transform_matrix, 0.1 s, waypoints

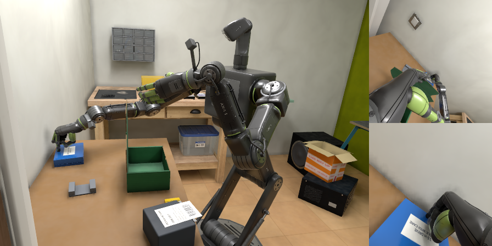R 749 -344 45, 34 -8 -94, 91 -23 35, 0, tips 21 44 80, 17 49 125, 6 44 75, -10 40 66, -22 39 60. L 494 48 393, -7 -99 -14, -91 1 41, 96, tips 15 12 123, 21 -106 124, 4 -106 125, -13 -107 122, -28 -104 102. Base. Camera 928 815 547, -57 -76 -32, -81 58 5
right matrix: 0.238 0.910 0.339 0.749 0.971 -0.225 -0.077 -0.344 0.006 0.347 -0.938 0.045; gripper: 0.000; thumb: 0.021 0.044 0.080; index: 0.017 0.049 0.125; middle: 0.006 0.044 0.075; ring: -0.010 0.040 0.066; little: -0.022 0.039 0.060
left matrix: 0.401 -0.913 -0.074 0.494 -0.158 0.011 -0.987 0.048 0.902 0.408 -0.140 0.393; gripper: 0.096; thumb: 0.015 0.012 0.123; index: 0.021 -0.106 0.124; middle: 0.004 -0.106 0.125; ring: -0.013 -0.107 0.122; little: -0.028 -0.104 0.102
base: 0.000 0.000 0.000

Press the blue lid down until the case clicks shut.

right matrix: 0.241 0.918 0.317 0.746 0.971 -0.229 -0.075 -0.344 0.003 0.326 -0.946 0.031; thumb: 0.022 0.044 0.080; index: 0.017 0.048 0.125; little: -0.023 0.038 0.061
left matrix: 0.402 -0.912 -0.075 0.495 -0.158 0.011 -0.987 0.048 0.902 0.409 -0.140 0.392
